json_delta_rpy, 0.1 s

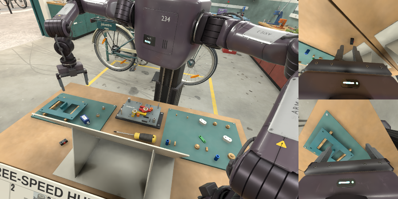R 349 -352 96, 0 0 -100, -94 34 0, 110. L 478 389 66, -18 -29 -94, 84 -54 0, 28. Base. Camera 698 322 548, -68 -40 -61, -55 83 8

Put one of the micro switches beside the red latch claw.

{"right": {"position": {"x": 0.5, "y": -0.1, "z": -0.2}}, "left": {"position": {"x": -0.6, "y": -6.6, "z": -6.6}}}
